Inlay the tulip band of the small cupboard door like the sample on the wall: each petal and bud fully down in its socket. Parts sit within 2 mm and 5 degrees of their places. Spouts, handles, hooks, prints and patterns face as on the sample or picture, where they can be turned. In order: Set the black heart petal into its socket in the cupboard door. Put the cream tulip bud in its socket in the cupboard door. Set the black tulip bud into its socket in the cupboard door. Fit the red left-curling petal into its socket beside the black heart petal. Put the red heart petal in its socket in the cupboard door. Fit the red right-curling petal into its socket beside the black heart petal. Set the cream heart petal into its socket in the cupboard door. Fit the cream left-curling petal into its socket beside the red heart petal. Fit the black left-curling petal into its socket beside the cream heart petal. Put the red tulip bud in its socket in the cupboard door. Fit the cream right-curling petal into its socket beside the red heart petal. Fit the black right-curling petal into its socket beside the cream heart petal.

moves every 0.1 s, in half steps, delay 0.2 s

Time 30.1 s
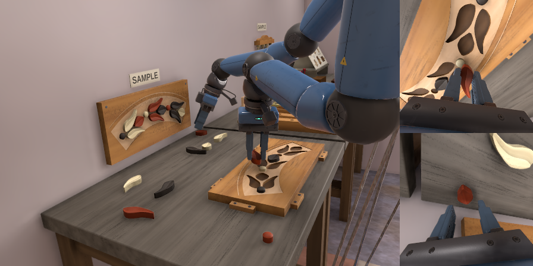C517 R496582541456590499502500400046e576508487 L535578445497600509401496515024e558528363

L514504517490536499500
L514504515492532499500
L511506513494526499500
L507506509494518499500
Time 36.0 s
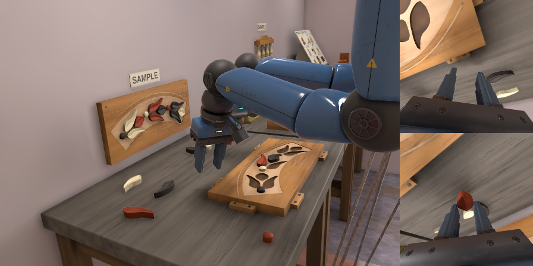C517 R518576480471593522417487446030e612529447 L499577429481595523412494453039e561529354

R528500423495538492500 L446502468501462494500
R530500424497538492500 L448502467501462492500
R530500426499538490500 L448500469499462492500
R528500426503538490500 L450500467497464490500
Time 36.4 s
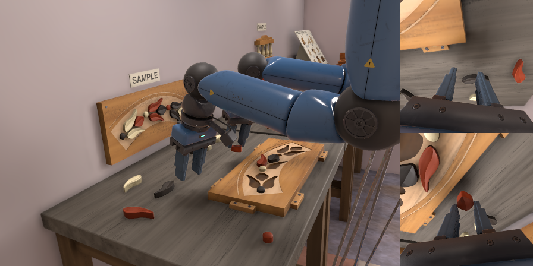C517 R525576463483595526405490472030e614529446 L487577422480596519429499430039e558529357

R528500426507538491500 L448500467497464490500
R529502430509536493500 L450500469497464488500
R527502433511534493500 L452500469497464488500
R524504441511532493500 L454500469497464488500
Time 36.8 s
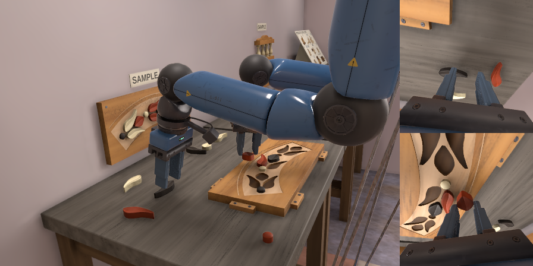C517 R531576447497594534400497499030e611529444 L476578415483598512451503413039e551528361

R519506452513526494500 L457502471494464487500
R516508464512520497500 L457506473492466485500
R511508475508514499500 L461510474493470487500
R505506487 L467512477495474489500
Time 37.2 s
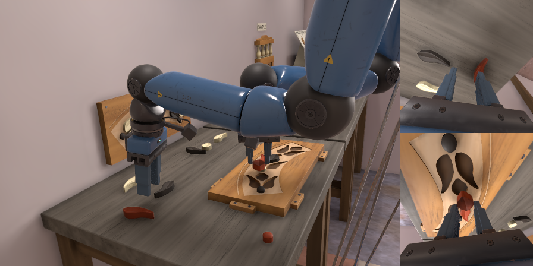C517 R536578436508590542402500519030e605528441 L467579408492600505477503403039e541526365

L474514483495478490500
R500500500500500500500 L482518486495484492500
L489520491497490494500
L493512495
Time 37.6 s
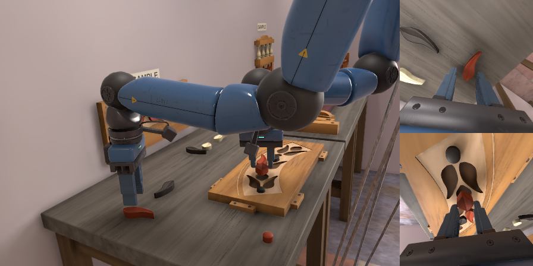C517 R536579434509590543402500522030e604528440 L461582404499600500493500400039e533523368

hold
hold
R502498500
hold
hold
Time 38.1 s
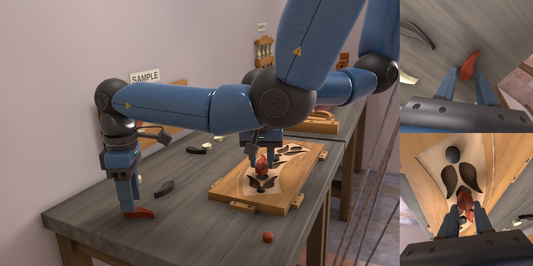C517 R536578434509590543402500522030e604528440 L460584403500600500495500400039e531523368

R500508500500502498500 L500510500
R500514498 L500518500
R500514498 L500518500
R500514498 L500514500
R500514500
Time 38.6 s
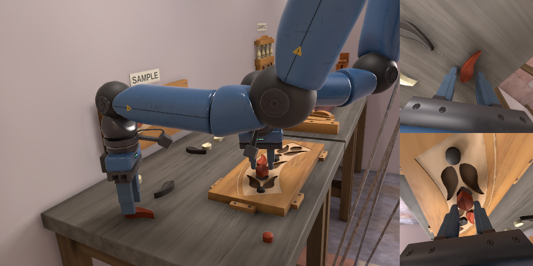C517 R536580434511589543403501523030e604528440 L460586403500600500495500400039e531523368

R500514502 L502502500
R500516502
R502518504
R502512502
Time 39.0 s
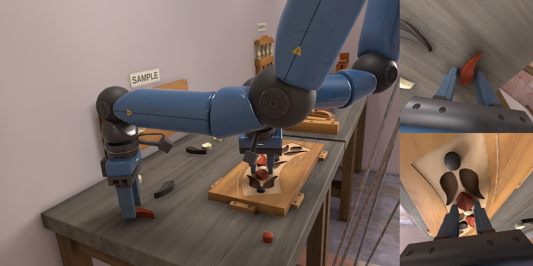C517 R536583434511589543403500523030e604528440 L460588403500600500495500400039e531523368

R500506502
hold
hold
hold
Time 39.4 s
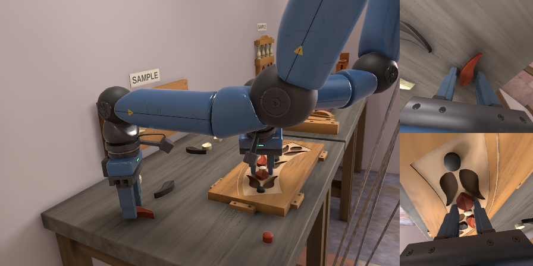C517 R536583434510589544403500523030e604528440 L460588403500600500495500400039e531523368

hold
hold
R500506500500500500515 L498500502500500500461
hold
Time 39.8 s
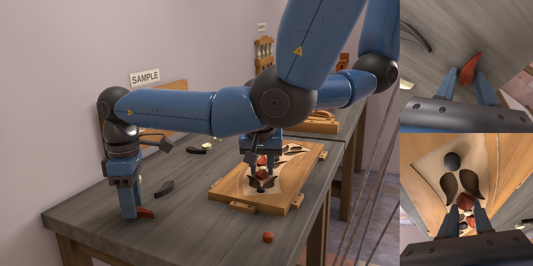C517 R536583434510589544403500523030e604528440 L460588403500600500495500400039e531523368

hold
hold
hold
R500502502
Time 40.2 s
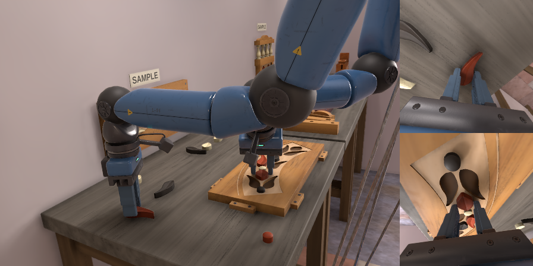C517 R536583434510589544403500523040e604528440 L460588403500600500495500400025e531523368

hold
R502498500
hold
hold
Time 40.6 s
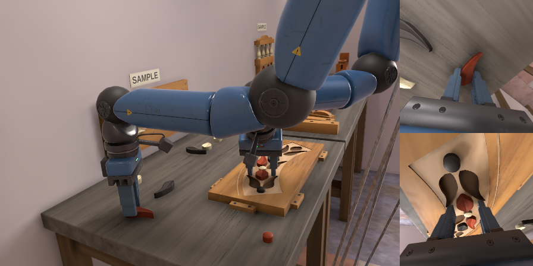C517 R536584434510589544403500523045e604528440 L460588403500600500495500400024e531523368

hold
R500482500 L500486500
R498464504498500500500 L500472500
R488468517490498505500 L500478500
R478480537481496510500 L504490502500498502500
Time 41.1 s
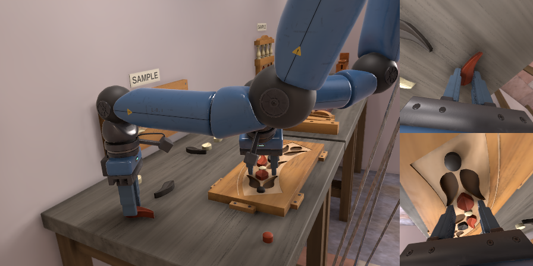C517 R536581434510590543403500523045e604528440 L460586403500600500495500400024e532523368

R468490558473494515500 L519478510503494508500
R460496573470494519500 L539464522507488513500
R455498583468492520500 L560466534514480517500
R451498590470492517500 L577476544518474518500
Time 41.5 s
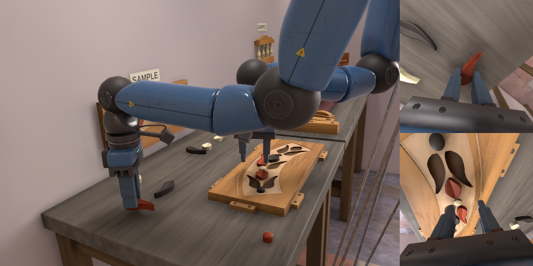C517 R531577444501596528402495520045e608529444 L462581405496600502499502400024e538525366

R450500594471492515500 L590484549520472514500
R450500594471492513500 L594492550523472510500
R448500594471492507500 L596498552523470504500
R450498594470492503500 L598502554522470498500
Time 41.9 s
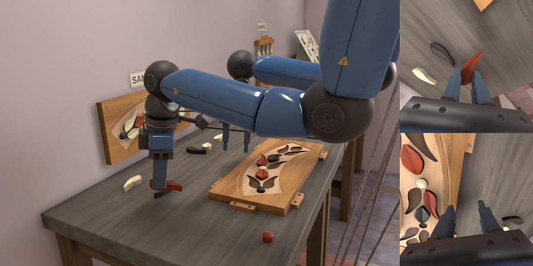C517 R520577463488599505402488516045e604528449 L480576415483598513517515403024e555529358

R453498590468494500500 L600506553519472492500
R459500583465494496500 L604508551515472486500
R467502570469492493500 L606508549508472481500
R474506557473494493500 L606508549504472477500
